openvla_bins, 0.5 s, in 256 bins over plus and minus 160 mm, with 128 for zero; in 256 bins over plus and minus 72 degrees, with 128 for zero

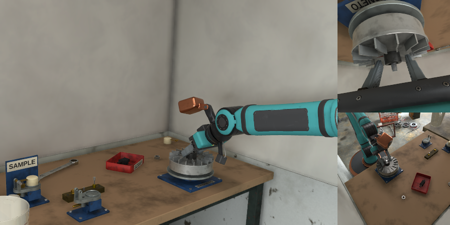R 76 128 1467, -50 46 73, -79 10 -60, 50. Camera 559, 5 -97 -23

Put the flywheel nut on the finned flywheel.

115 90 142 122 112 115 116
